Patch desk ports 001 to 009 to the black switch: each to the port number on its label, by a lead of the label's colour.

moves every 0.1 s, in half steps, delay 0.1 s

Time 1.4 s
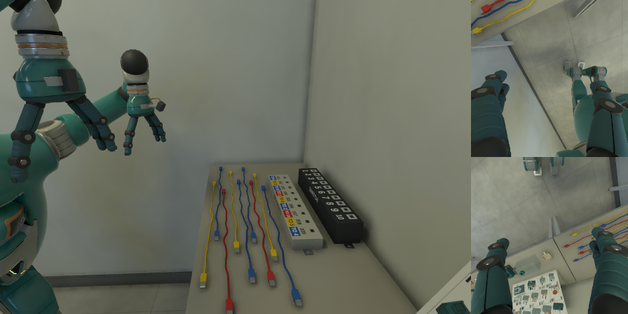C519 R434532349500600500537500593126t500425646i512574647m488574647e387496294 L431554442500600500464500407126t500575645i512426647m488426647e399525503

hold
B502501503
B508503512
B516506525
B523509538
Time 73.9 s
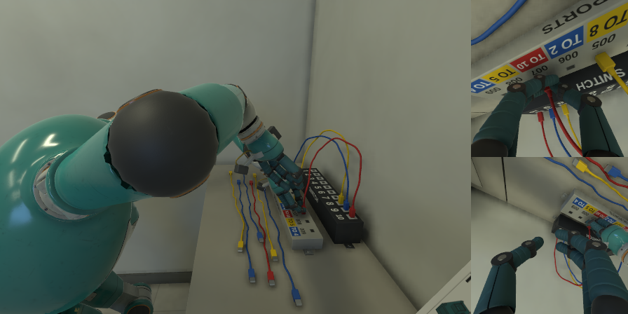C519 R533562385561579510455524586018t500482645i512517646m488517646e487516305 L551603430560580501535473590000t500508643i512506640m488487647e472532485

L500498500
Lt500473483i500510494m500529486
Lt500478488i500506497m500525489
Lt500484492i500502499m500520492
Lt500490495i500500501m500514495
R497506503497498503500 Lt500496498i500501499m500505498
R493510507493494507500 Lt500500499i500501499m500499500
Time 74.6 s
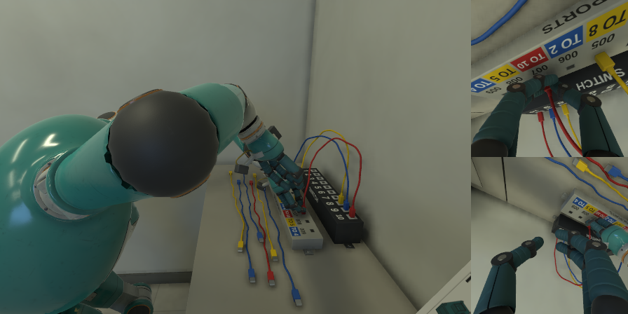C519 R533562385561579510455524586018t500482645i512517646m488517646e487516305 L551602430560580501535473590000t500509644i512504642m488486647e472532485

R490518512487488512500 Lt500501499i500499499m500498500
R485526516480482516500 Lt500502500i500497500m500497500
R484530518477480519500 Lt500503499i500496500m500497499
R482530519475478520500 Lt500504501i500485504m500496499
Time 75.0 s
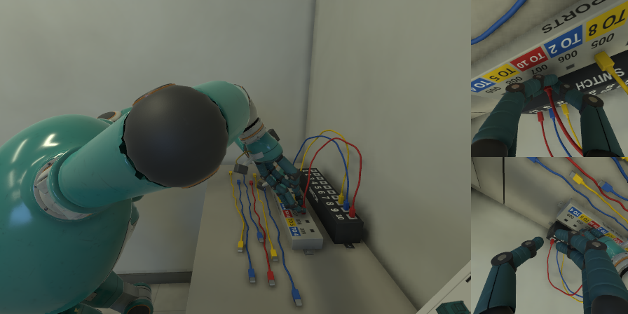C519 R531566387553584507446528579018t500482645i512517646m488517646e490514309 L551602430560580501535473590001t500511644i512504641m488483648e472532485

R482530519477478522500 L494492500t500505501i500483504m500498499
R481532521477478522500 L484480501503502503500t500504502i500485505m500501500
R481532521475478520500 L472460502507508507500t500503501i500491503
R480532519475478520500 L459446506512512510500i500495502e483450511
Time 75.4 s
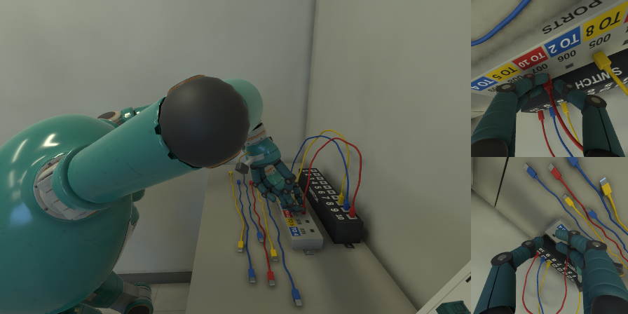C519 R526574391538593497427532561018t500482645i512517646m488517646e496513320 L549599431559581501537472589015t500517645i512487645m488481647e471528486

R480532519477478519500 L454448524516516515500
R481532521477480519500 L455460545519518520500t500501500i500498500
R481532521477480522500 L458482572520520522500
R481532521477478522500 L464496591520520522500i500499500
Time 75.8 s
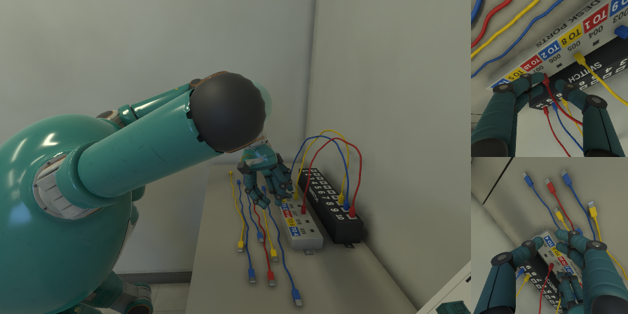C519 R521581395525596484414530543018t500482645i512517646m488517646e502513332 L539590437548587505551467580018t500518645i512484646m488482647e465520493

R482528519475478520500e518502560 L467508599520520522500
R481526515475478520500 L468510601522520521500
R481520515475478520500 L468510601522522521500e469492548
R483520511475478520500t500495500i500505500m500505500 L468510601522522521500
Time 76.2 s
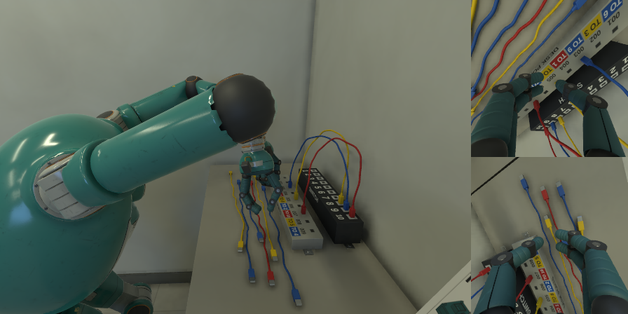C519 R517586398515595472406523525018t500482645i512517646m488517646e504514342 L532591456537592511566466567018t500518645i512483646m488483647e461519503

R481518509475478520500t500492500i500508500m500507500 L468508601522520521500
R481518509475480520500i500507500 L467512602520520522500
R481516509477480519500 L470510599520520522500
R480516511478478520500 L470510597522520521500
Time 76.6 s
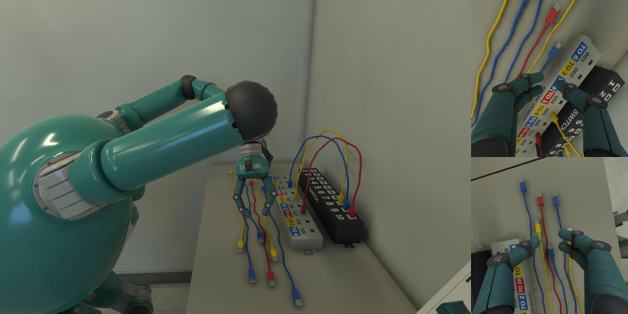C519 R513590400507589456401511506030t500476645i512523646m488523646e507517354 L524593478524595521580468551018t500518645i512483646m488483647e454519512

R480518511477478522500e501512557 L469510587522520521500e479496522
R480518511475478520500e492498568 L469508572522522521500
R481516509475478520500e483486570 L473506556522522521500
R481516509475478520500e483494567 L473506544523522522500t500504500i500495500m500496500
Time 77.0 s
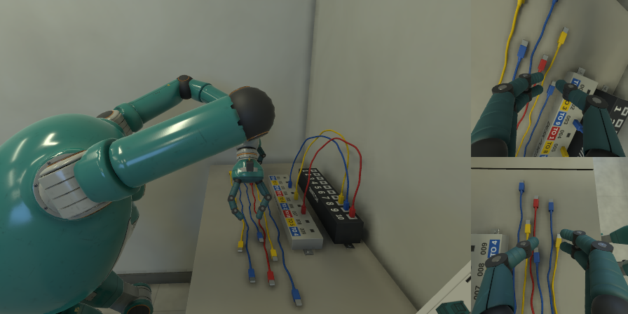C519 R508594402502579439401493487033t500474645i512525646m488524647e506518370 L516595499512593534593477530018t500518645i512483646m488483647e449519518

R481518509477480519500e483502567 L473504536523522522500t500507500i500492500m500493500
R481520509477480519500e486514562 L472506534522522523500i500493500
R484522507480482519500e491522549 L473506536522522523500
R488526505482484516500e490522548 L472508537523522522500t500502500
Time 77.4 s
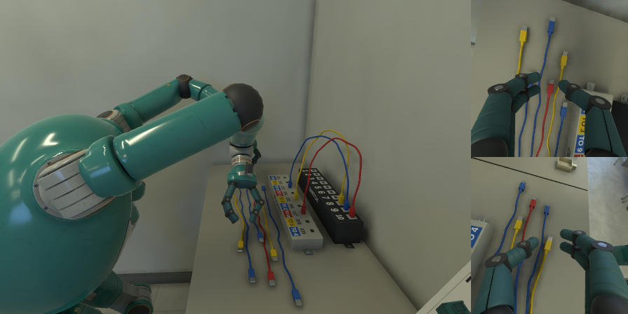C519 R505597403502569428406477476033t500474645i512525646m488524647e503519381 L511596506504589546598488514030t500524645i512477646m488477647e449518517

R494522503488488511500e489510535 L473506536522520521500
R497516503493492504500e491506525 L472506534520520522500
R500508500e495502510 L472506534522522523500
R500504500500500500500e499500501 L472508534523522522500
